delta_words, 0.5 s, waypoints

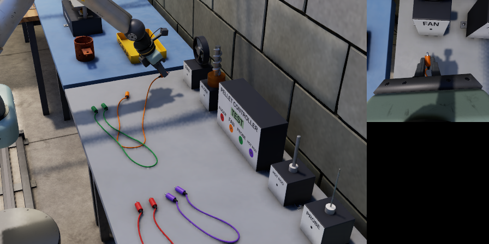R -72 853 1613, 42 87 24, 49 0 -87, 14. Base. Camera 925, 0 56 83, 100 -1 0

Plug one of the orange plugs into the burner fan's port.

R right 26 down 17 away 11 cw 8 close 14
